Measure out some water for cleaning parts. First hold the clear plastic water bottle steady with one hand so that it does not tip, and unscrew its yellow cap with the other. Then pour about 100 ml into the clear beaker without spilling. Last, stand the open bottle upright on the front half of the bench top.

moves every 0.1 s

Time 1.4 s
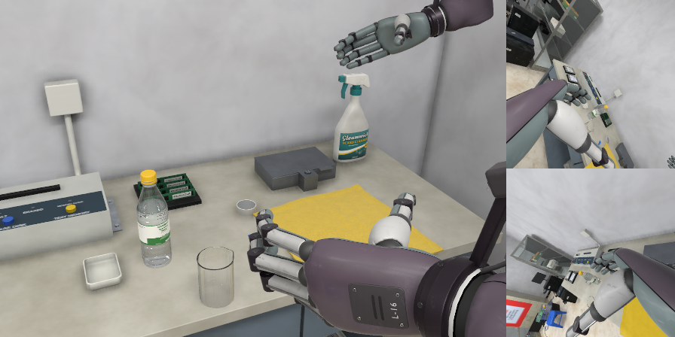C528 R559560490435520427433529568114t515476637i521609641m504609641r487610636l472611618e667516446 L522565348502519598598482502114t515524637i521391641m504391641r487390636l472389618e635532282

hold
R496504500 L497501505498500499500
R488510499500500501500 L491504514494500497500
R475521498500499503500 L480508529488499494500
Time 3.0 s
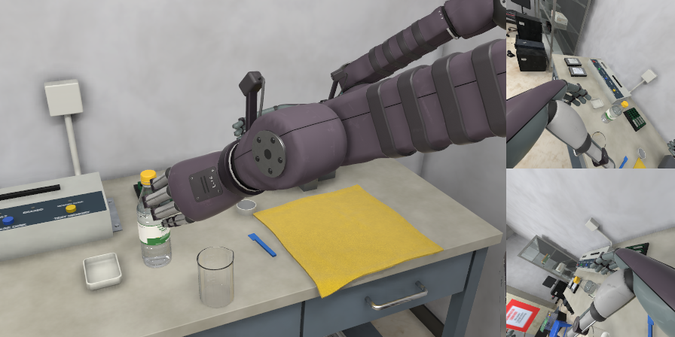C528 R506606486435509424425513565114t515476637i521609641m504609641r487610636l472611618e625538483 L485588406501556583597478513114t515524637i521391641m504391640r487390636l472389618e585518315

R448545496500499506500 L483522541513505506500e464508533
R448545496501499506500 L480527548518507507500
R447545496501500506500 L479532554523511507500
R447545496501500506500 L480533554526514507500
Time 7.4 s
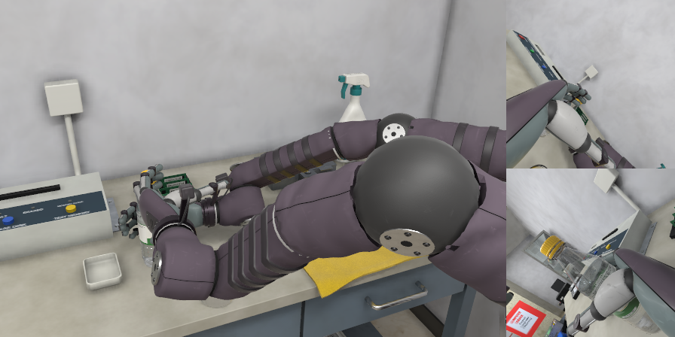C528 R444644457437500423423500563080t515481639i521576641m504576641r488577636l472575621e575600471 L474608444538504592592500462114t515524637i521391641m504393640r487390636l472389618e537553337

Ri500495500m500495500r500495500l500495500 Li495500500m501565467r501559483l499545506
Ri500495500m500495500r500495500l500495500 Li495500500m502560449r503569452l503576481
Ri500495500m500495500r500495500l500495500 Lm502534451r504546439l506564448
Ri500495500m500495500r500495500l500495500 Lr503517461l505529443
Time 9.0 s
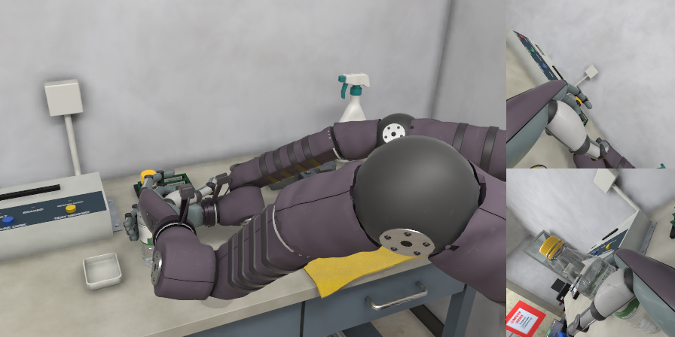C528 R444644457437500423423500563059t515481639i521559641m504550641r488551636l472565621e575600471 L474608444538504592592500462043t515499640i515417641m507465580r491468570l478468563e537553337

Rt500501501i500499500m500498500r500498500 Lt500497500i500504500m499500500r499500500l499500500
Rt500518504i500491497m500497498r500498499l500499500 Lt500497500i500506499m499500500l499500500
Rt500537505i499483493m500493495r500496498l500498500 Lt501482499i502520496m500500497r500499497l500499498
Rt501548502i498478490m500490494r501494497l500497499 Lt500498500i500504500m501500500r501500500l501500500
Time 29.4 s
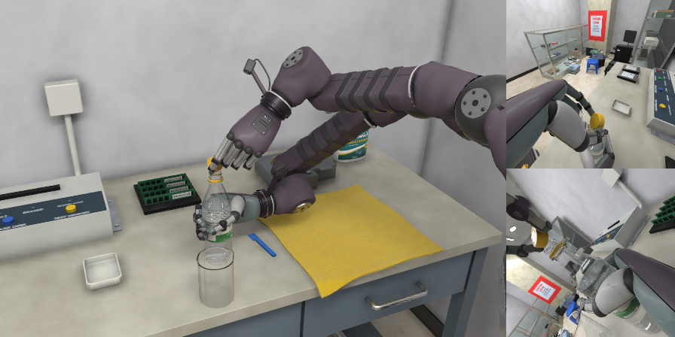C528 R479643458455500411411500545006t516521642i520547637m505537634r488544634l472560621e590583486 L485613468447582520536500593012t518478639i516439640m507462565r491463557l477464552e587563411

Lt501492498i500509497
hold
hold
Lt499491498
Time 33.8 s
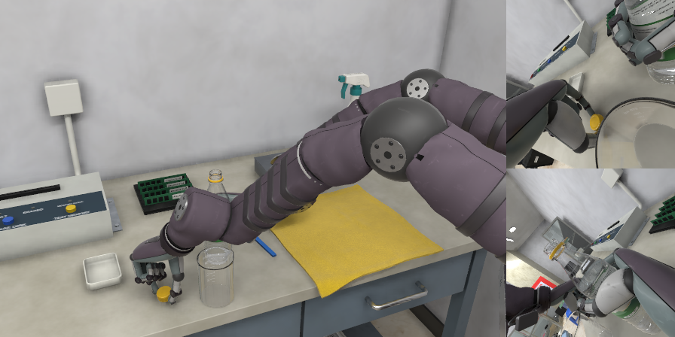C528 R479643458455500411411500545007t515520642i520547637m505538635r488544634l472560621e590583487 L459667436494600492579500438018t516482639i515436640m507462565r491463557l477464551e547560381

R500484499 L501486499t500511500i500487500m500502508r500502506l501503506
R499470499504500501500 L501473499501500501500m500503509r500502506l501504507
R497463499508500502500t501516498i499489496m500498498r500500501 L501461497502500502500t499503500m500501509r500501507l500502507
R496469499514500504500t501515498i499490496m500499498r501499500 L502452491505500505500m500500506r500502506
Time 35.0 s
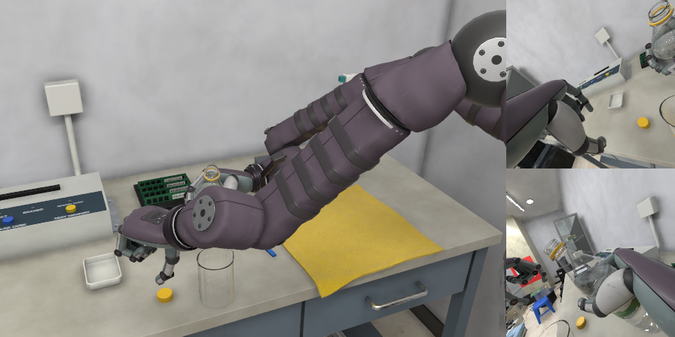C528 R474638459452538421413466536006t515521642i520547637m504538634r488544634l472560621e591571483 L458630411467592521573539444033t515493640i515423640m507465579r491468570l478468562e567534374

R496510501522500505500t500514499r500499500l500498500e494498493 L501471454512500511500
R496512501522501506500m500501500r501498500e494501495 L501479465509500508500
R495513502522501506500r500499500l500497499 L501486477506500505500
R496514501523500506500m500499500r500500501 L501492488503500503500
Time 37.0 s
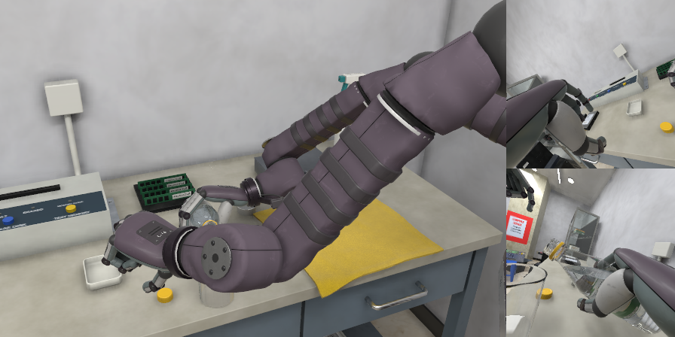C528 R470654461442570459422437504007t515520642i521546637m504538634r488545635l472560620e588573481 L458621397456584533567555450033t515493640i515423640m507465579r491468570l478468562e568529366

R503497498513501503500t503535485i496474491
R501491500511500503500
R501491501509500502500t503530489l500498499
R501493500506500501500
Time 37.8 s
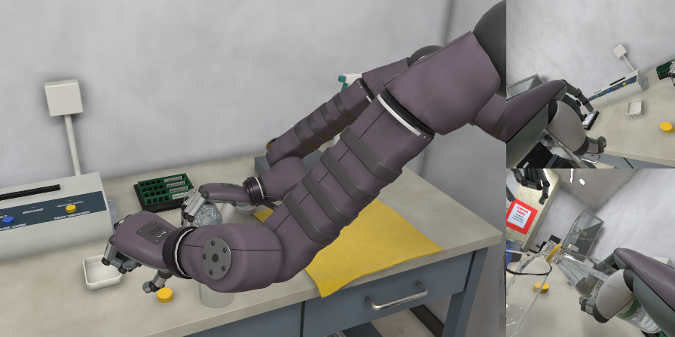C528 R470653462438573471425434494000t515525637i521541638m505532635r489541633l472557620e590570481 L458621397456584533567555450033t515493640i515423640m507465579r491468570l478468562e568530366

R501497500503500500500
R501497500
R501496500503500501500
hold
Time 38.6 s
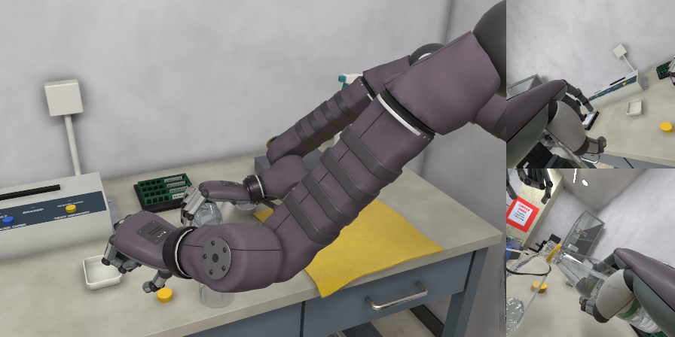C528 R470652463437574475426434491000t515525637i521541638m505532635r489541633l472557620e590569481 L458621397456584533567555450033t515493640i515423640m507465579r491468570l478468562e568530366

R501496500503500500500
hold
hold
hold
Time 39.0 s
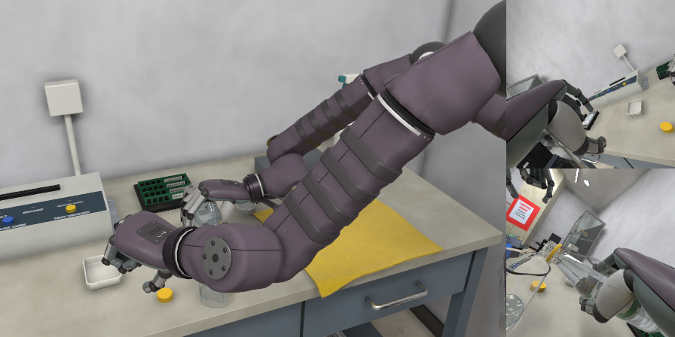C528 R470651463437574476426434489000t515525637i521541638m505532635r489541633l472557620e590568481 L458621397456584533567555450033t515493640i515423640m507465579r491468570l478468562e568530366

hold
hold
hold
hold
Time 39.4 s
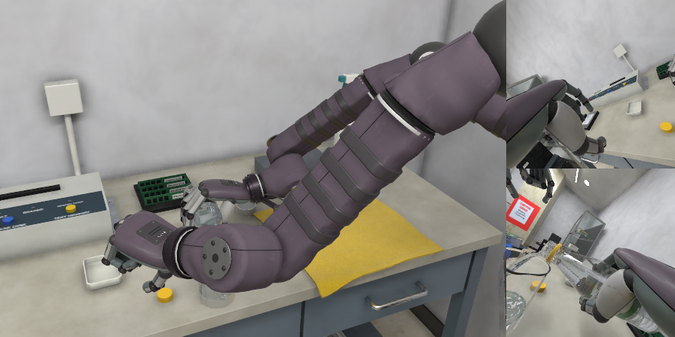C528 R470651463437574476426434489000t515525637i521541638m505532635r489541633l472557620e590568481 L458621397456584533567555450033t515493640i515423640m507465579r491468570l478468562e568530366

hold
hold
hold
hold
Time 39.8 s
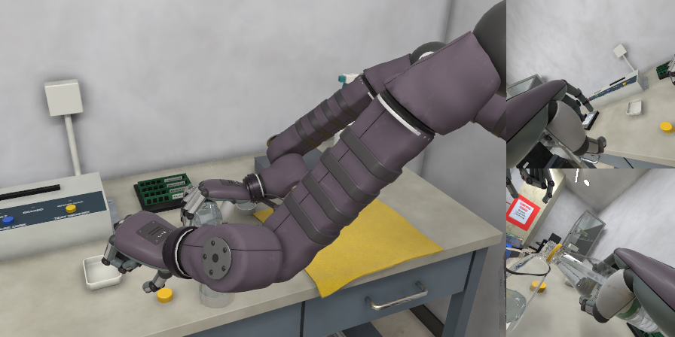C528 R470651463437574476426434489000t515525637i521541638m505532635r489541633l472557620e590568481 L458621397456584533567555450033t515493640i515423640m507465579r491468570l478468562e568530366

hold
hold
hold
hold
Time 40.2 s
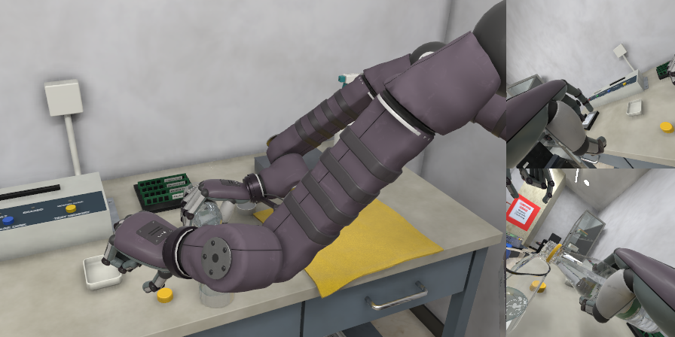C528 R470651463437574476426434489000t515525637i521541638m505532635r489541633l472557620e590568481 L458621397456584533567555450033t515493640i515423640m507465579r491468570l478468562e568530366

hold
hold
hold
R502503498494500499500
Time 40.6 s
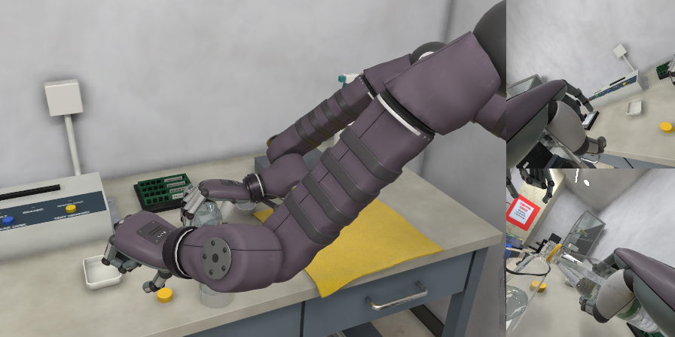C528 R470651463437574476426434489000t515525637i521541638m505532635r489541633l472557620e590568481 L458621397456584533567555450033t515493640i515423640m507465579r491468570l478468562e568530366

R502508497488500497500
R502510499482500495500
R500506501480500494500
R500495503479500494500
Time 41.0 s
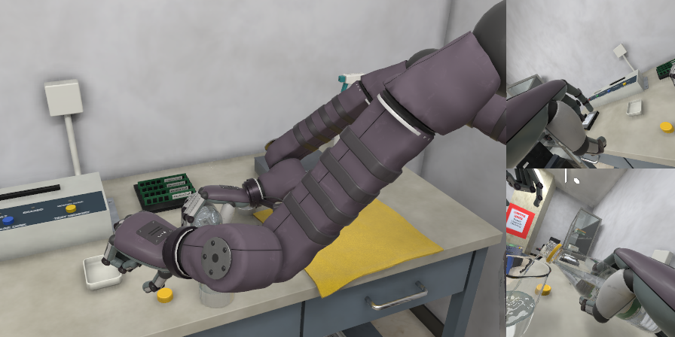C528 R470654462440571463423436501000t515525637i521541638m505532635r489541633l472557620e589572481 L458621397456584533567555450033t515493640i515423640m507465579r491468570l478468562e568530366

R500486504479500494500
R501480503478500494500
R501479502478500494500
R501480500478500494500
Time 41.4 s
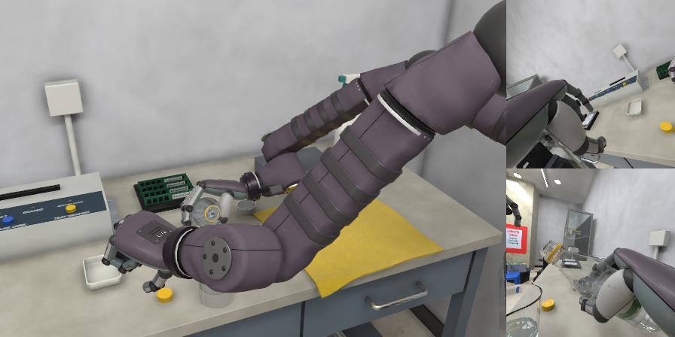C528 R470649462445563445419444517000t515525637i521541638m505532635r489541633l472557620e589572481 L458621397456584533567555450033t515493640i515423640m507465579r491468570l478468562e568529366

R500480500479500494500
R500481500479500494500
R501483500479500494500
R501485500479500494500
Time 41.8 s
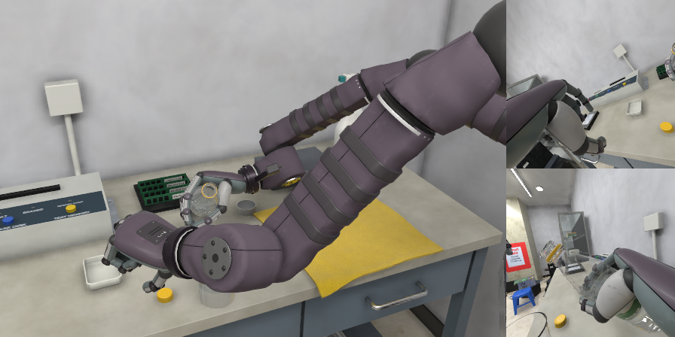C528 R470642462449550430415457531000t515525637i521541638m505532635r489541633l472557620e589572481 L458621397456584533567555450033t515493640i515423640m507465579r491468570l478468562e568530366

R501487500478500494500
R500487501478500494500
R500489502478500494500
R500490502479500494500
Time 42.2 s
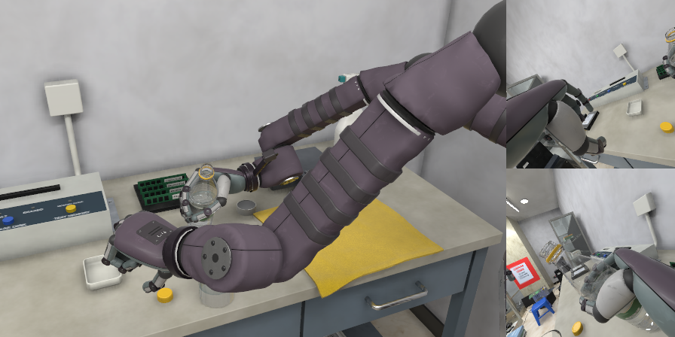C528 R470637461452533418413473540000t515525637i521541638m505532635r489541633l472557620e588574482 L458621397456584533567555450033t515493640i515423640m507465579r491468570l478468562e568530366

R501492503479500494500
R501494502479500494500
R500497502479500494500
R500502503480500495500
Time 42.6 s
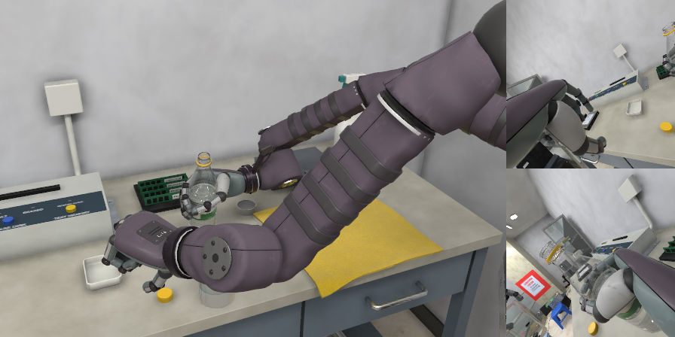C528 R470634462454514412411490545000t515525637i521541638m505532635r489541633l472557620e588577483 L458621397456584533567555450033t515493640i515423640m507465579r491468570l478468562e568530366

R500508503483500495500
R501518502489500497500
R500523501
R501522499
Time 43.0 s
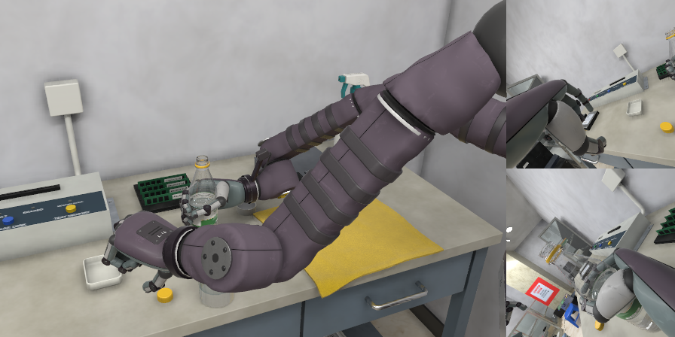C528 R470639463455501411411501545000t515525637i521541638m505532635r489541633l472557620e587585484 L458621397456584533567555450033t515493640i515423640m507465579r491468570l478468562e568529366

R501515499500501500500
R501507499
hold
hold
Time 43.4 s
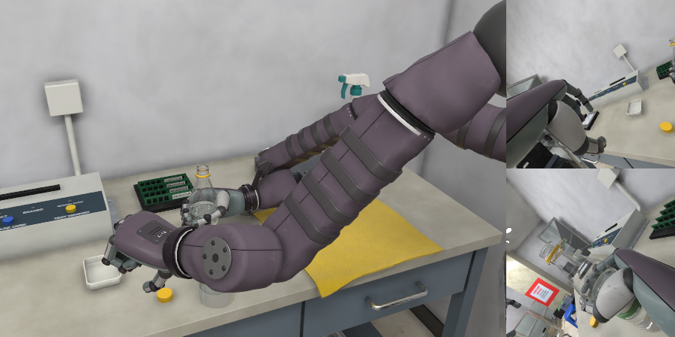C528 R470643463454501411411501546000t515525637i521541638m505532635r489541633l472557620e586588484 L458621397456584533567555450033t515493640i515423640m507465579r491468570l478468562e568529366

hold
hold
R501500499500500500500t503522495i497487494m500503501r499505502l500502501
Rt501498505i502517505m500526508r497527507l499522507
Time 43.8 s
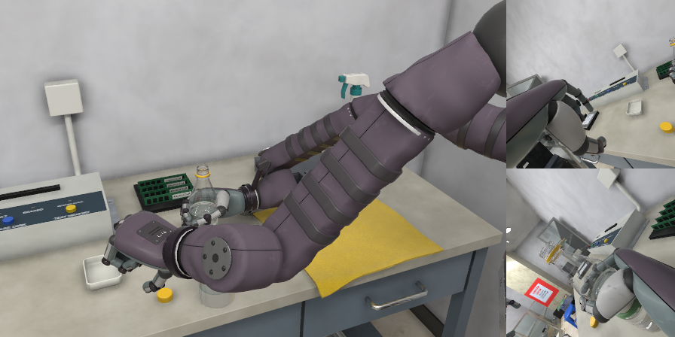C528 R470643463454501411411502546000t515525637i522541638m505532635r488542634l472558620e586588484 L458621397456584533567555450033t515493640i515423640m507465579r491468570l478468562e568530366

R501500500t500469506i503548507m500560509r497551505l499539504
R501500501t500461502i499560502m499562504r499555500l498542498
Rt501462495i497544497r502532497l501527493
R502499501t501470490i496523495m499520496r502516497l502513495
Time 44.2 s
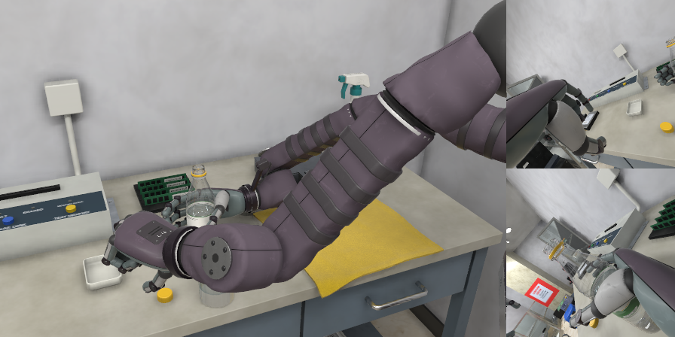C528 R470644463454501411411502546098t515486641i523600643m505598643r486601638l470605621e586589484 L458621397456584533567555450033t515493640i515423640m507465579r491468570l478468562e568530366

R502499501t500483493i498507498r501506498l502504498
R502499501t499498500i499501500
R502499501t499507504i500499500
R502499501
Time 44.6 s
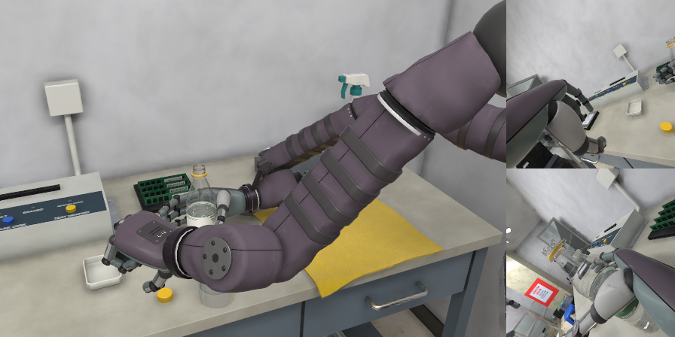C528 R470644464454501411411502546114t515474637i521607641m504606641r487607636l472609619e586588484 L458621397456584533567555450033t515493640i515423640m507465579r491468570l478468562e568530366

R502499501
R502499501
R502499501
R502499501
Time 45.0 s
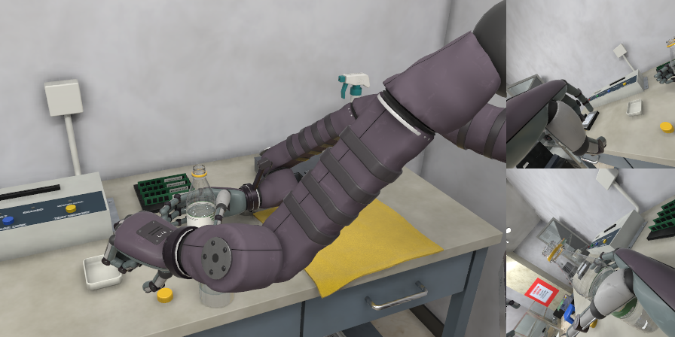C528 R471644464454501411411502546113t515477638i521606641m504606641r487607636l472609619e586588484 L458621397456584533567555450033t515493640i515423640m507465579r491468570l478468562e568530366

R503499503
R504499506
R508499513e501500501
R511499520
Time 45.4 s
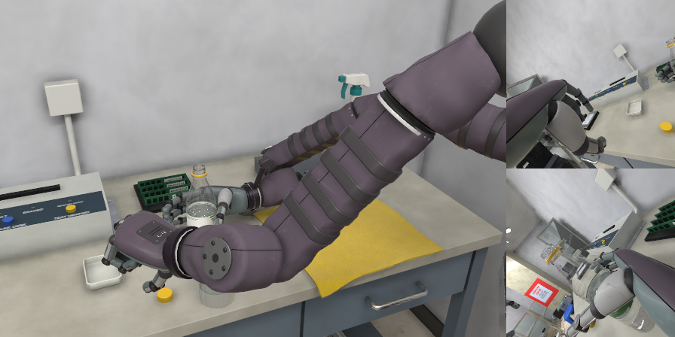C528 R472644467454501411411502546113t515477638i521606641m504606641r487607636l472609619e587588485 L458621397456584533567555450033t515493640i515423640m507465579r491468570l478468562e568530366

R516498528
R520498535
R523495542
R525490545502499499500
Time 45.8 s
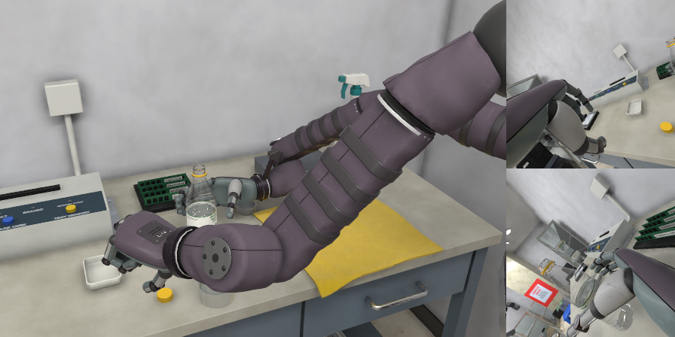C528 R478643478454501411411502546113t515477638i521606641m504606641r487607636l472609619e590588488 L458621397456584533567555450033t515493640i515423640m507465579r491468570l478468562e568530366

R523478542508499496500
R520465536513500493500
R516454528517500491500
R512451521517500491500
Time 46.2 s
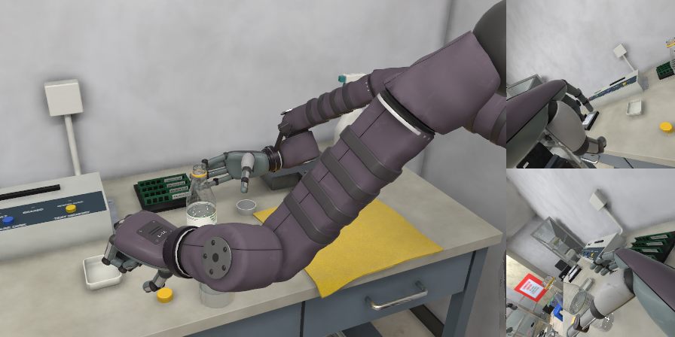C528 R485635492454514412411502546113t515477638i521606641m504606641r487607636l472609619e595576489 L458621397456584533567555450033t515493640i515423640m507465579r491468570l478468562e568529366

R509458514514500493500
R506470509510500495500
R504484504
hold
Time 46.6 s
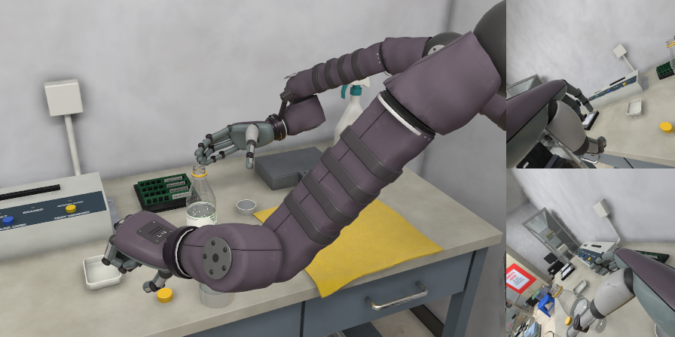C528 R487624496456529415412502547113t515477638i521606641m504606641r487607636l472609619e598564486 L458621397456584533567555450033t515493640i515423640m507465579r491468570l478468562e568530366

hold
hold
hold
hold
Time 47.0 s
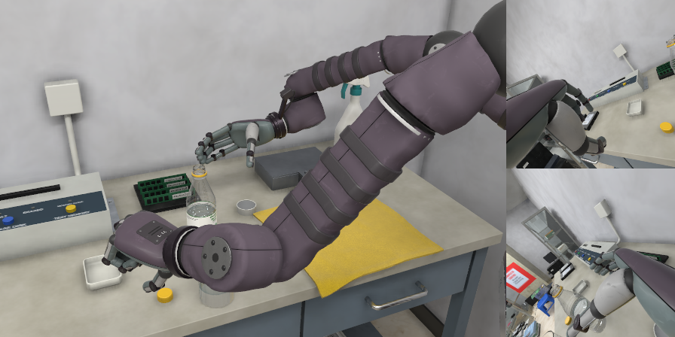C528 R487624496456530415412502547113t515477638i521606641m504606641r487607636l472609619e598564486 L458621397456584533567555450033t515493640i515423640m507465579r491468570l478468562e568530366

R500499498
hold
hold
hold
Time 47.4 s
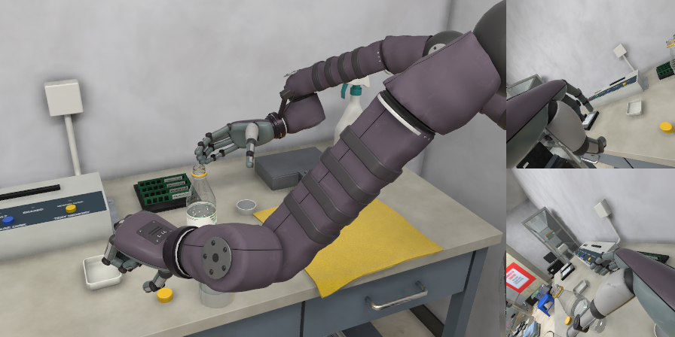C528 R487624496456530415412502547113t515477638i521606641m504606641r487607636l472609619e598564486 L458621397456584533567555450033t515493640i515423640m507465579r491468570l478468562e568530366

hold
hold
hold
hold
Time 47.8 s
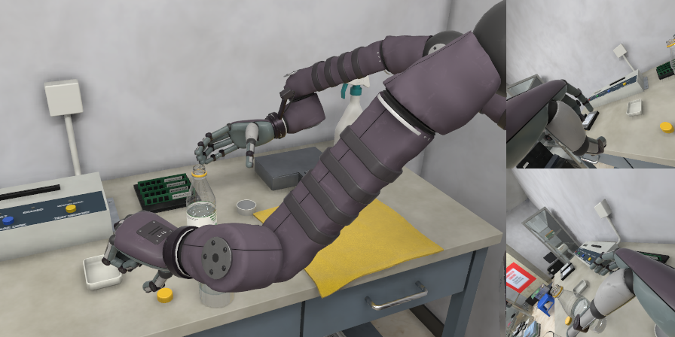C528 R487624496456530415412502547113t515477638i521606641m504606641r487607636l472609619e598564486 L458621397456584533567555450033t515493640i515423640m507465579r491468570l478468562e568530366

hold
hold
hold
hold
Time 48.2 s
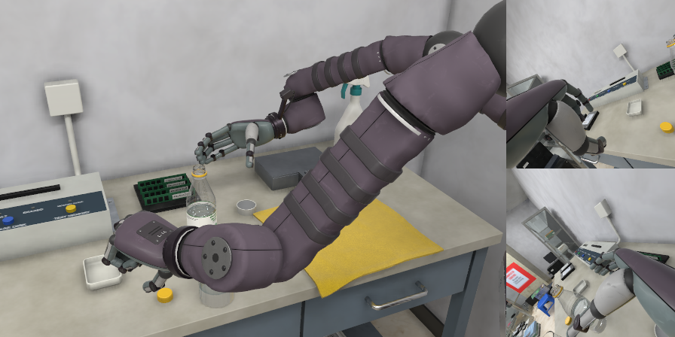C528 R487624496456530415412502547113t515477638i521606641m504606641r487607636l472609619e598564486 L458621397456584533567555450033t515493640i515423640m507465579r491468570l478468562e568530366

hold
hold
hold
hold
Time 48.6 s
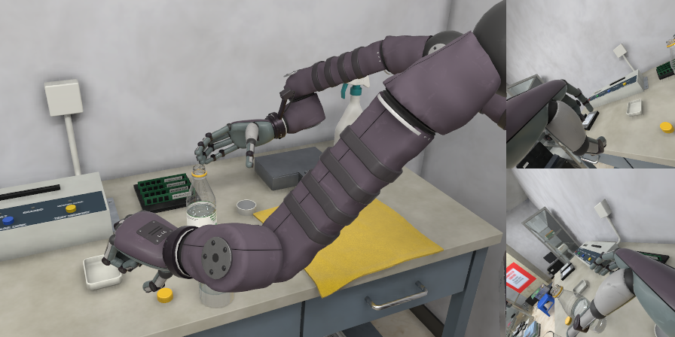C528 R487624496456530415412502547113t515477638i521606641m504606641r487607636l472609619e598564486 L458621397456584533567555450033t515493640i515423640m507465579r491468570l478468562e568530366

done
